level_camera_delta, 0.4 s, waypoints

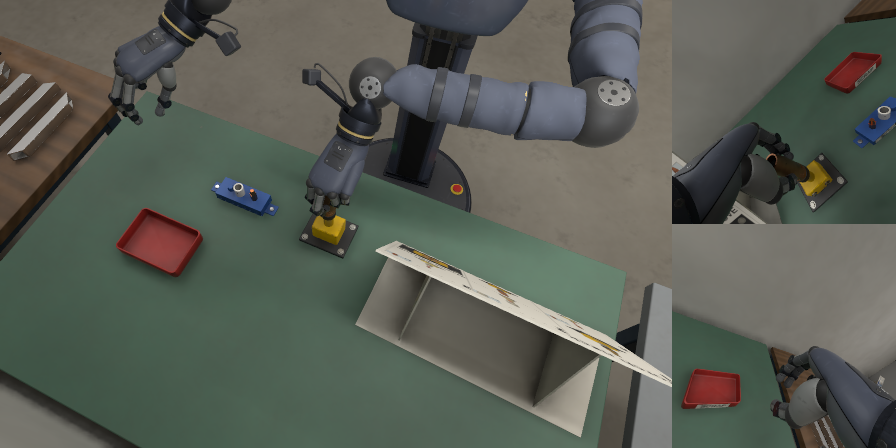R -313 578 505, -27 94 -20, -76 -34 -55, 24, tips 15 27 124, 24 67 125, 6 66 125, -10 40 66, -22 39 60. L -14 682 401, 0 100 1, 56 -1 83, 19, tips 16 -29 124, 25 -62 126, 7 -65 125, -10 -41 57, -22 -41 51. Camera 830, 0 89 45, 100 0 0

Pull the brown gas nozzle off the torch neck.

R501499502500500500499t500499500i500500500m500500501r500500500l500500500 L499481501499500501481t504466485i496519492m499517492r500498499l500499499
